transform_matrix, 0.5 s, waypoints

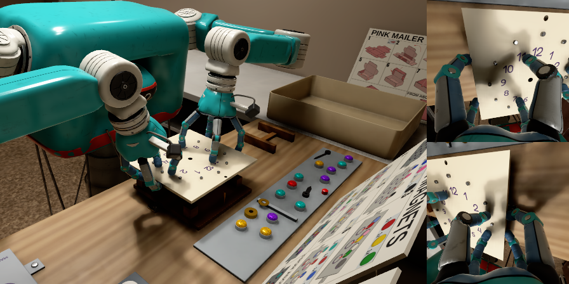R 354 -145 80, 2 39 -92, -75 -60 -27, 38, tips 0 -25 123, 26 0 123, 0 26 123, -26 0 123. L 364 6 82, -1 -15 -99, 66 -74 11, 107, tips 0 60 123, 60 0 123, 0 -60 123, -60 0 123. Base. Camera 735 -515 419, -51 73 -46, 80 60 6
right matrix: 0.662 -0.750 0.017 0.354 -0.695 -0.605 0.390 -0.145 -0.282 -0.269 -0.921 0.080; gripper: 0.038; thumb: 0.000 -0.025 0.123; index: 0.026 0.000 0.123; middle: 0.000 0.026 0.123; ring: -0.026 0.000 0.123
left matrix: 0.753 0.658 -0.009 0.364 0.650 -0.745 -0.154 0.006 -0.108 0.110 -0.988 0.082; gripper: 0.107; thumb: 0.000 0.060 0.123; index: 0.060 0.000 0.123; middle: 0.000 -0.060 0.123; ring: -0.060 0.000 0.123
base: 0.000 0.000 0.000

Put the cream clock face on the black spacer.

right matrix: 0.666 -0.746 0.018 0.353 -0.686 -0.602 0.409 -0.138 -0.294 -0.285 -0.913 0.068; gripper: 0.023; thumb: 0.000 -0.026 0.123; index: 0.012 0.000 0.119; middle: 0.000 0.013 0.118; ring: -0.025 0.000 0.123
left matrix: 0.757 0.654 -0.009 0.362 0.643 -0.746 -0.176 -0.001 -0.122 0.127 -0.984 0.070; gripper: 0.092; index: 0.037 0.000 0.123; middle: 0.000 -0.039 0.124; ring: -0.060 0.000 0.124
